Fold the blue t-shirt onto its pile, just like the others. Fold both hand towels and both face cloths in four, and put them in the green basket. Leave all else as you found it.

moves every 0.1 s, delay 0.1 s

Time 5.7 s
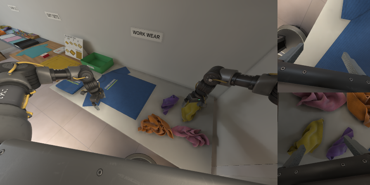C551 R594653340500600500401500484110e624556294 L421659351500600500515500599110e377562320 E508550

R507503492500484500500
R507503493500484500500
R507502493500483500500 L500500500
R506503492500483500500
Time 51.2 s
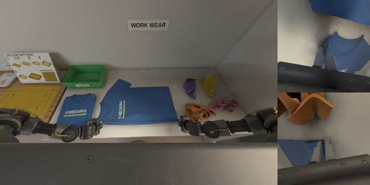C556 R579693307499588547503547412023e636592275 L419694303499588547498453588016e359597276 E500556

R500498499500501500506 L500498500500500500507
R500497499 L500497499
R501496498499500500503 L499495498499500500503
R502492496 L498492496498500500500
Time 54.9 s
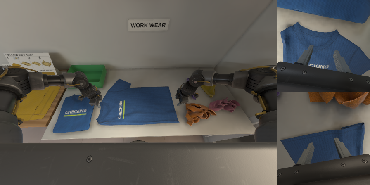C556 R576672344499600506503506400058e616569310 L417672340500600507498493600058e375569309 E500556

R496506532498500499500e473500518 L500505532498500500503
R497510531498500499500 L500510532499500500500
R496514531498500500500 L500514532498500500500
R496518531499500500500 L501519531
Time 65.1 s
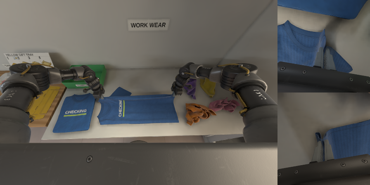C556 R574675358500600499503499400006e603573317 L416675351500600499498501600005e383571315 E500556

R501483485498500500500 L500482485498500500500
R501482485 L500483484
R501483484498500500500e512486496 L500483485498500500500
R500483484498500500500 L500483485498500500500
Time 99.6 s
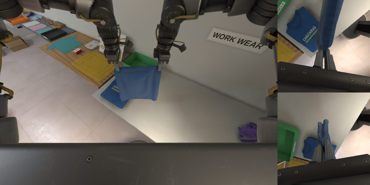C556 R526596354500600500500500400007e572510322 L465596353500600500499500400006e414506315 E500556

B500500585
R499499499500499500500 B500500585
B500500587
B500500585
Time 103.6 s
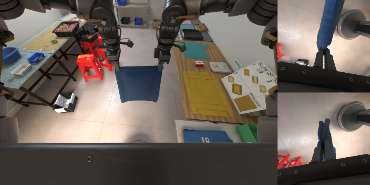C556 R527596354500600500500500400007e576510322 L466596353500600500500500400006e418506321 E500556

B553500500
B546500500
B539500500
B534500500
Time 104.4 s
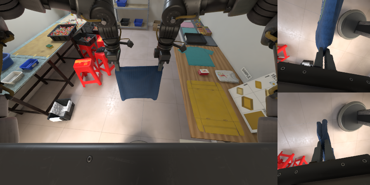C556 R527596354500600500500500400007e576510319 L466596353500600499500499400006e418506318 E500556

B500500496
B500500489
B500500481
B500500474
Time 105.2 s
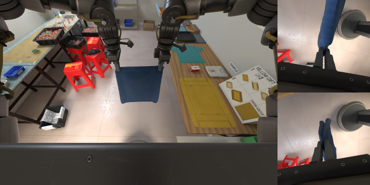C556 R527596354500600500500500400007e578510318 L466596354500600500500500400006e420506319 E500556

B500500444
R501500500500501500500 B500500439
R501500500 L501500500500501500500 B500500433
B500500429
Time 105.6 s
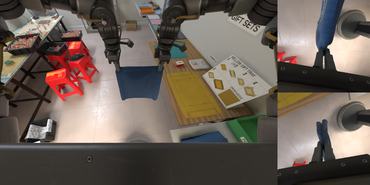C556 R527596354500600500499500400007e579510317 L466596354500600500500500400006e421506320 E500556

B500500426
B500500422
R501499499 L501499499 B500500419
B500500417
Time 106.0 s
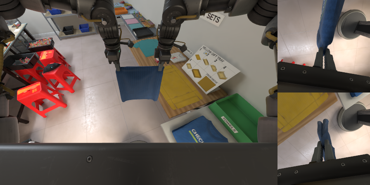C556 R527596354500600500499500400007e579510317 L466596354500600500500500400006e421506321 E500556

B500500415
B500500414
B500500413
B500500413
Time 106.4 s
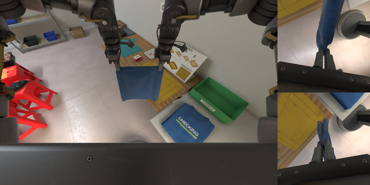C556 R527596354500600500499500400007e580510317 L466596354500600500500500400006e422506321 E500556

B500500415
B500500417
B500500419
B500500421
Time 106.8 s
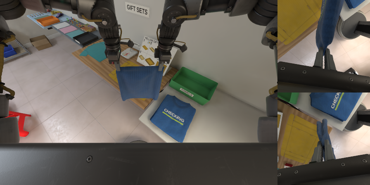C556 R527596354500600500500500400007e579510317 L466596354500600500500500400006e421506320 E500556

B500500424
B500500427
B500500431
L499499499 B500500436
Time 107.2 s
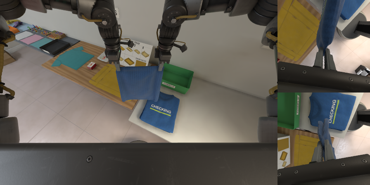C556 R527596354500600500500500400007e578510318 L466596354500600500500500400006e421506320 E500556

B500500440
B500500447
B500500452
B500500458
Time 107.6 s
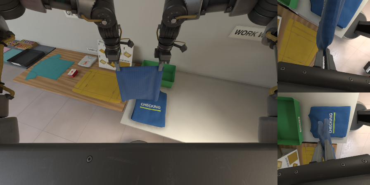C556 R527596354500600500500500400007e578510318 L466596354500600500500500400006e420506319 E500556

R498499499 B500500464
L499500499 B500500472
L498500499 B500500479
R498500500 B500500485
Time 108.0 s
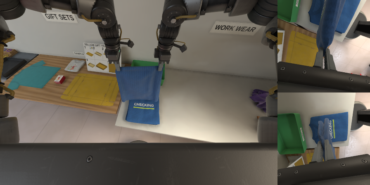C556 R527596354500600500500500400007e576510319 L466596354500600500500500400006e418506319 E500556

B500500492
hold
L499499500
hold
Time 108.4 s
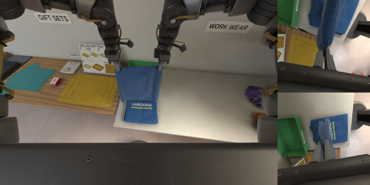C556 R527596354500600500500500400007e576510320 L466596354500600500500500400006e418506318 E500556

hold
hold
hold
hold
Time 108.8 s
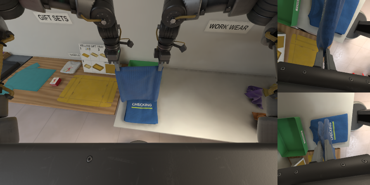C556 R527596354500600500500500400007e576510320 L466596354500600500500500400006e418506318 E500556

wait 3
R501500502501500500500 L501500503
R502500506502501500500 L502500507502501500500
R504500510502501500500 L503500511503501500500
R504500512503501500500 L504500514504501500500
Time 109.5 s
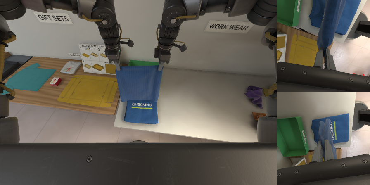C556 R527596356500600502499502400007e576510320 L466596356500600502499502400006e419506319 E500556

R504500514504501500500 L505500515504501500500
R505499514504501500500 L505499516504501500500
R505499514504501500500 L505499516504501500500
R504499514504501500500 L505500516504501500500
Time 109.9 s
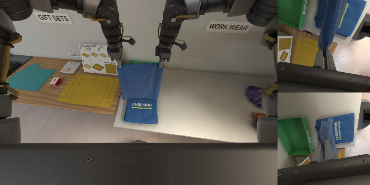C556 R529596362500600507498507400007e576511320 L468596363500600507498507400006e422507319 E500556

R504500514504501500500 L505500515504501500500
R504500514504501500500 L504500515504501500500
R505500514504501500500 L504500516504501499500
R505499514504501499500 L504500516504501499500
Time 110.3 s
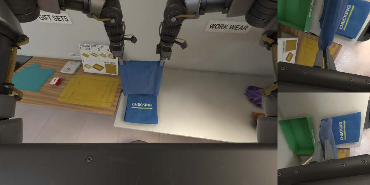C556 R531596368500599513497513401007e576511320 L470596370501599512497512401006e426508320 E500556

R504499513504501499500 L505500515504501500500
R504499513504501500500 L505499515505501500500
R505500513504501500500 L504499515505501500500
R505500514504501500500 L504500515504501500500
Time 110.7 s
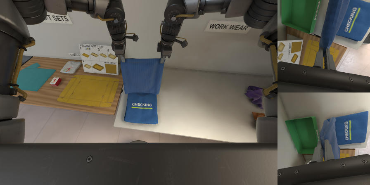C556 R533596374501598518496518402007e576512321 L472596376501598518496518402006e429510321 E500556

R504500514504501500500 L505500516504501500500
R504500514504501500500 L505500516504501500500
R504499514504501500500 L505500516504501500500
R504499514504501500500 L504499516504501500500
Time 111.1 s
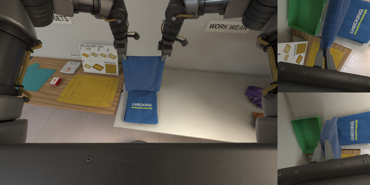C556 R535596380502597523495523403007e576513321 L474596383502597523495523403006e433512322 E500556

R505499513505501500500e498498500 L504499515505501500500
R505500513505501500500e499499500 L504499515505501500500
R504499513504500500500 L505500515504501500500
R504500514504500500500 L505500516504501500500
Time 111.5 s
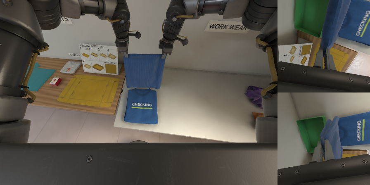C556 R537596386502596528494529404007e575513322 L476596390502596528494528404006e436514323 E500556

R505500514504501500500 L504500516504501500500
R505500514504501500500 L504499515504501500500
R503499511503501500500 L504499512504501500500
R501499507503501500500 L503500509503501500500
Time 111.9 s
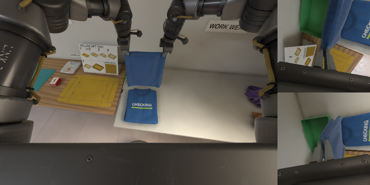C556 R539596391502594533493533406007e575515322 L478596396502594533493533406006e440516323 E500556

R500499503
R500499501
hold
L500499500
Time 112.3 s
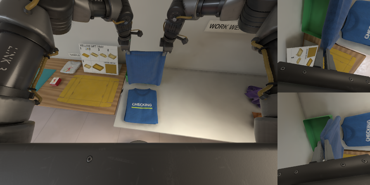C556 R539596392502594534492534406007e575515322 L478596397502594534492534406006e440517323 E500556

hold
hold
hold
R500499499
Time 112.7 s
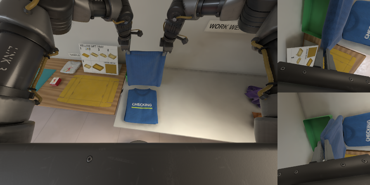C556 R539596392502594534492534406007e575515322 L478596397502594534492534406006e441517323 E500556

hold
hold
hold
hold
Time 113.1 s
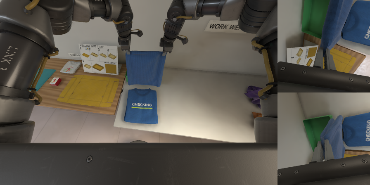C556 R539596392502594534492534406007e575515322 L478596397502594534492534406006e441517323 E500556

hold
hold
hold
hold
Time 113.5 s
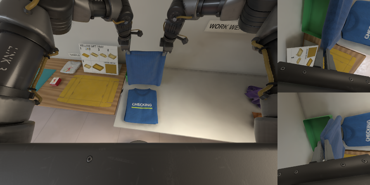C556 R539596392502594534492534406007e575515322 L478596397502594534492534406006e441517323 E500556

hold
hold
hold
hold
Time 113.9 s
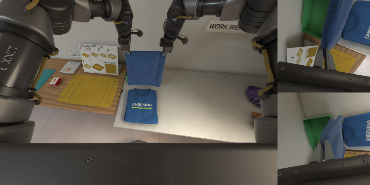C556 R539596392502594534492534406007e575515322 L478596397502594534492534406006e441517323 E500556

hold
hold
hold
hold
R500502498 L500503498
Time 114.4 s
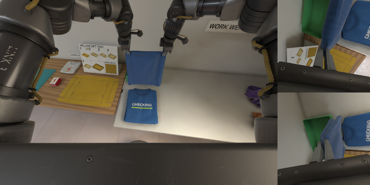C556 R539596392502594534492534406007e575515322 L478596397502594534492534406006e441517323 E500556

R500506495 L500506495
R500511492 L499511492
R499514490 L499513490
R499514488 L499514488
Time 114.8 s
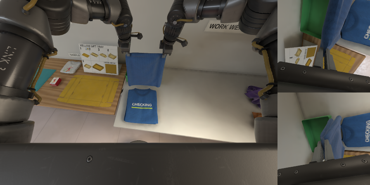C556 R539600389502594534492535406007e577517323 L478600394502594534492534406006e438518324 E500556

R499513487 L499512487
R499512486 L499512486
R499512486 L499512486
R499511485 L499512485
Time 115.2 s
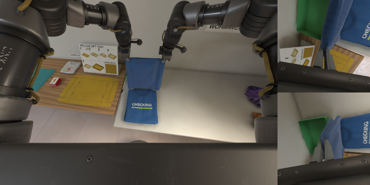C556 R538606384503594535492535407007e580519323 L477606389502594534492534406006e434518325 E500556

R499511485 L499511485
R499512486 L499512485
R499513486499500500500 L498512486
R499512486e501503501 L499512486
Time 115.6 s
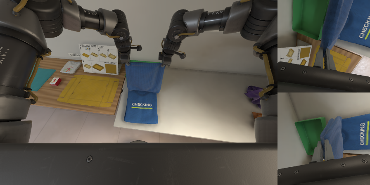C556 R538611378502594534492534406007e582521323 L477611383502594534492534406006e430520325 E500556

R499512486e502501500 L499512487
R499512486 L499513486499500500500
R499513486 L498513486
R499513486499500500500 L499513486
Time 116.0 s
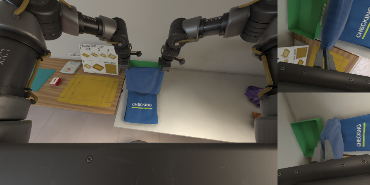C556 R537616372502594534492534406007e583523323 L476617377503594533493533406006e428522326 E500556

R499513486 L499513487
R499513487 L499513487
R499513487 L499512487
R499513486 L499513486
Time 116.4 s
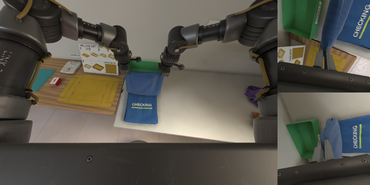C556 R537622367502594533492533406007e584526324 L476622371502594533492533406006e427524326 E500556

R499512486 L499513486499500500500
R499513487 L499513486
R499513487499500500500 L498512487
R499513486 L498513487e500504501
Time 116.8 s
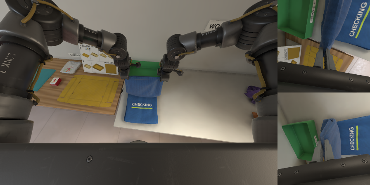C556 R536628361502595532493532406007e584530325 L476628366502595532493532406006e426527327 E500556

R499513486 L499513486
R499513487 L500513486
R499513486 L499513486
R499513487 L499513487
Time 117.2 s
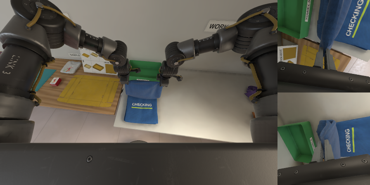C556 R536633355502595532493532406007e584533326 L475633360502595532493532406006e426530328 E500556

R498513487499500500500e496506502 L499513487499500500500
R498513487 L499513487
R499512487 L499512488
R500507491 L499508492
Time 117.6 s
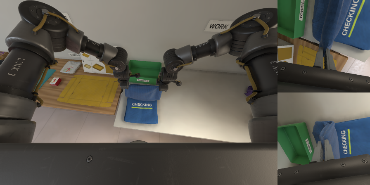C556 R536639350503595531493531405007e583536326 L475639355502595531493531405006e426533328 E500556

hold
R500500500
hold
hold
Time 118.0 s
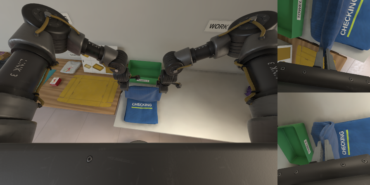C556 R535639349502595531493531405007e583537327 L475640354502595531493531405006e426534329 E500556

R500505494 L499505494
R499510489 L499510489
R499513486 L499513486
R499513487 L499513487e498515502
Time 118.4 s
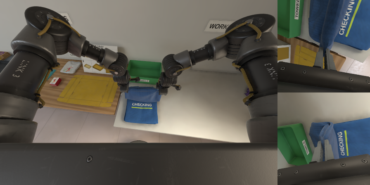C556 R535643346502595531493531405007e582540327 L474643351503595531493531405006e426536329 E500556

R499514486 L499514486e495519502
R499513487 L499513487e497519502
R499513487 L499513486e500513501
R499513486 L499513486
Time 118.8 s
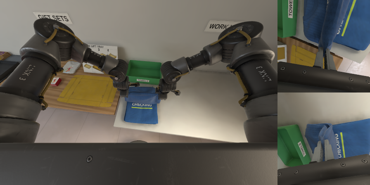C556 R535649340503595531493531405007e581545328 L474649345502595531493531405006e425544330 E500556

R499514486 L500514486
R499514486 L499514487
R499513487 L499513487
R499513487e498517500 L499513487
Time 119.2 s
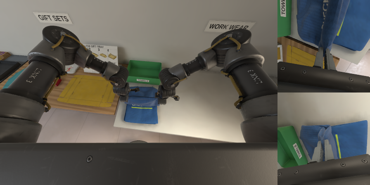C556 R534655335502595531493531405007e578550328 L473655339502595531493531405006e426548330 E500556

R499513487e502521500 L499513486
R499514486e501521499 L499513486e498519501
R499513487 L499513487e494523499
R499513487 L499514487e497521499
